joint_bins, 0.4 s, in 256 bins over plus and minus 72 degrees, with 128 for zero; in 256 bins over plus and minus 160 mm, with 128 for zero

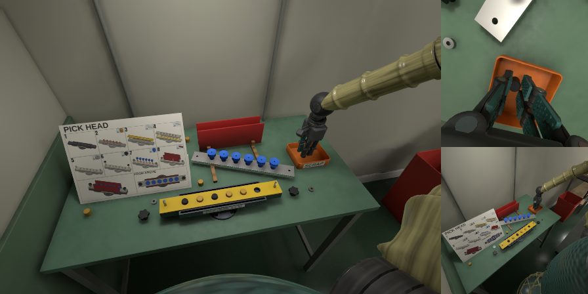R joints 147 56 -7 105 116 43 -67, 596 -617 922, 0 0 -100, 98 -19 0, 18. Torso joints 723. Base. Head -22 44. Camera 126 -32 1575, 67 -27 -70, -38 -93 0

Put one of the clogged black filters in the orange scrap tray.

121 129 131 127 126 124 129 0 129 128 128 128 128 128
